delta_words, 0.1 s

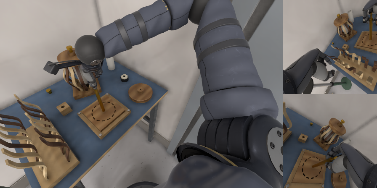R -197 351 377, 0 100 1, -54 0 84, 8, tips 15 35 124, 24 58 125, 7 57 125, -10 40 64, -21 39 57. L -437 259 137, 0 100 0, 33 0 -95, 11, tips 15 -29 124, 15 -65 125, 6 -44 74, -10 -40 66, -22 -39 60. Base. Camera 570, 0 73 68, 100 0 0

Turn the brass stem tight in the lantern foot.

R down 1 cw 6 close 8t501513496i499494498m500493497r500500497l500500498 L right 0 open 1t500500500i500499499m500500500l500500500 B500500500
